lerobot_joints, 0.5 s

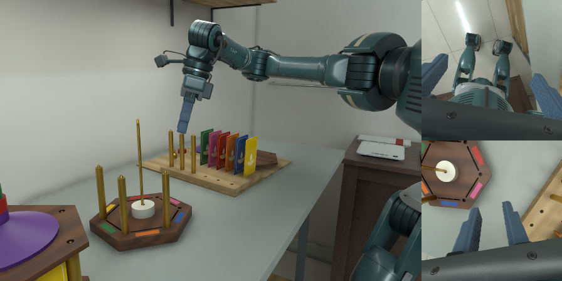R joints 93 73 -80 106 -98 94 55, 463 -397 191, 24 -10 -97, -40 -91 -1, 29. L joints 153 11 -112 77 -29 101 -121, 352 26 451, 0 0 -100, 0 -100 0, 110. Torso joints 380. Base. Camera 750 254 345, -47 -84 -26, -87 49 1
{"right_j1.pos": 93.2, "right_j2.pos": 73.4, "right_j3.pos": -79.5, "right_j4.pos": 105.9, "right_j5.pos": -97.6, "right_j6.pos": 93.9, "right_j7.pos": 55.3, "right_grip.pos": 26, "left_j1.pos": 153.5, "left_j2.pos": 11.4, "left_j3.pos": -112.1, "left_j4.pos": 77.5, "left_j5.pos": -29.2, "left_j6.pos": 100.6, "left_j7.pos": -120.8, "left_grip.pos": 100, "t1.pos": 379.7, "forward.pos": 0.0, "left.pos": 0.0, "turn_left.pos": 0.0}

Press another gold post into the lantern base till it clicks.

{"right_j1.pos": 91.9, "right_j2.pos": 89.1, "right_j3.pos": -77.6, "right_j4.pos": 109.0, "right_j5.pos": -98.3, "right_j6.pos": 95.7, "right_j7.pos": 58.3, "right_grip.pos": 26, "left_j1.pos": 153.5, "left_j2.pos": 11.3, "left_j3.pos": -112.1, "left_j4.pos": 77.5, "left_j5.pos": -29.2, "left_j6.pos": 100.6, "left_j7.pos": -120.8, "left_grip.pos": 100, "t1.pos": 379.6, "forward.pos": 0.0, "left.pos": 0.2, "turn_left.pos": 0.0}
